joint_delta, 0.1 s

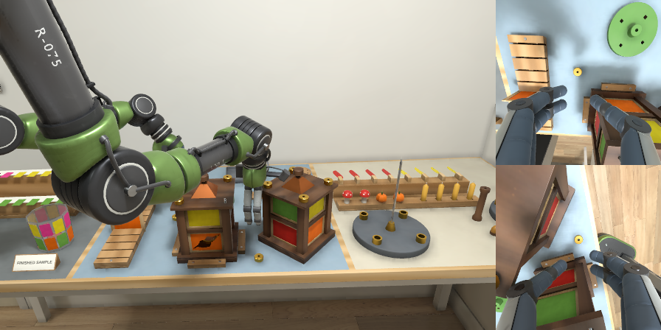R joints -5 6 83 18 -57 149, 540 -156 139, -7 -3 -100, -86 -51 8, 33, tips 0 -26 146, 12 25 147, -12 25 146. L joints -3 3 86 31 -66 122, 520 152 143, -3 3 -100, 60 -80 -4, 33, tips 0 26 145, 12 -25 146, -12 -24 146. Torso joints 843. Base. Camera -35 -636 624, 69 59 -42, 64 -77 -4

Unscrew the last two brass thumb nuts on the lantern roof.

R477514597501384504499t500500499i500501500m500501500 L475494623515344478499t500500500i500500500m500500500 B500500500
